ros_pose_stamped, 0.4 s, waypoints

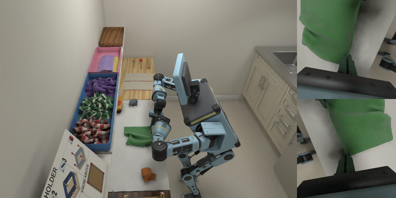R 407 -128 47, 30 18 -94, 95 -9 29, 3. L 406 26 43, 33 -7 -94, -95 -1 -33, 3. Base. Camera 532 1171 1348, -5 -78 -62, -100 5 2
right_pose: {position: {x: 0.4072, y: -0.1277, z: 0.0466}, orientation: {x: 0.716, y: 0.675, z: 0.174, w: 0.040}}
right_gripper: {position: 0.0032}
left_pose: {position: {x: 0.4056, y: 0.0256, z: 0.0427}, orientation: {x: -0.698, y: 0.696, z: -0.142, w: 0.092}}
left_gripper: {position: 0.0030}
base: {forward: 0.0000, left: 0.0000, turn_left: 0.000}

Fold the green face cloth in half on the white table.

right_pose: {position: {x: 0.4062, y: -0.1278, z: 0.0461}, orientation: {x: 0.716, y: 0.674, z: 0.173, w: 0.041}}
right_gripper: {position: 0.0053}
left_pose: {position: {x: 0.4076, y: 0.0255, z: 0.0467}, orientation: {x: -0.697, y: 0.697, z: -0.141, w: 0.092}}
left_gripper: {position: 0.0046}
base: {forward: 0.0000, left: 0.0003, turn_left: 0.000}
